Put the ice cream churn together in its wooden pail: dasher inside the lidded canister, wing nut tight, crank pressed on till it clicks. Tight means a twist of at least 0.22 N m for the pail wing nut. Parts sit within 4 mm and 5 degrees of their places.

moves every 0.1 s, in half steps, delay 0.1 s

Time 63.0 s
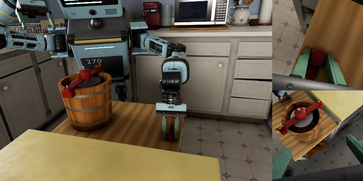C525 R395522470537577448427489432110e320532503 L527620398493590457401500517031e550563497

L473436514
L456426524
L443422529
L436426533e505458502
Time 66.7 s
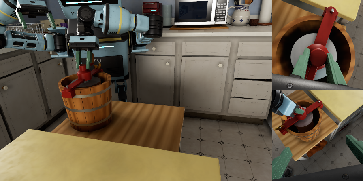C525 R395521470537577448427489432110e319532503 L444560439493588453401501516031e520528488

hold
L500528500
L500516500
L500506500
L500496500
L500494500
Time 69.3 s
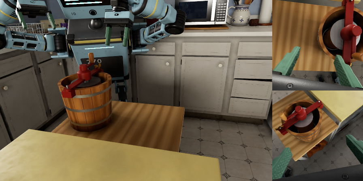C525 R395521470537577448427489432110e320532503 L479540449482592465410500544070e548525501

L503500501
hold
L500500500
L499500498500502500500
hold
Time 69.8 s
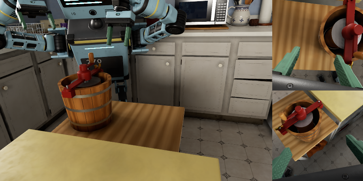C525 R395521470537577448427489432110e320532503 L479540449483592465410500544070e549525501

L500500500500500500500
hold
hold
hold
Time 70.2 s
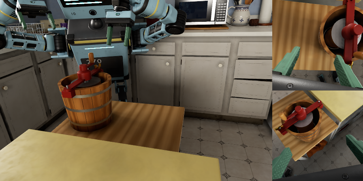C525 R395521470537577448427489432110e320532503 L479540449483592465410500544070e549525501

hold
hold
hold
hold
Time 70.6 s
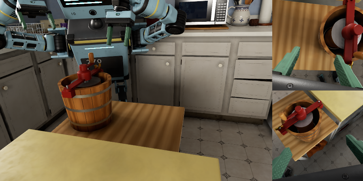C525 R395521470537577448427489432110e320532503 L479540449483592465410500544070e549525501

done
